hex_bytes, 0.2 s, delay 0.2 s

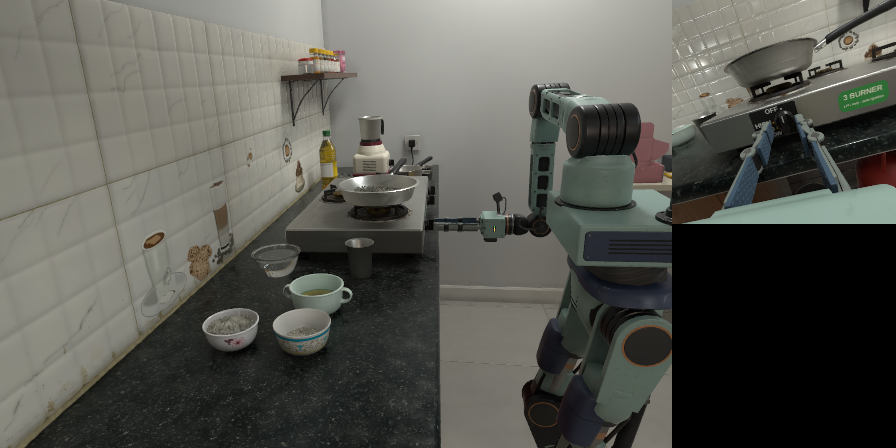R 294 443 1372, -98 0 21, 21 3 98, 40. Base. Camera 501, -2 29 96, 100 6 0

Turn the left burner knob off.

8AC7FE6968037FD7F65D8800800800
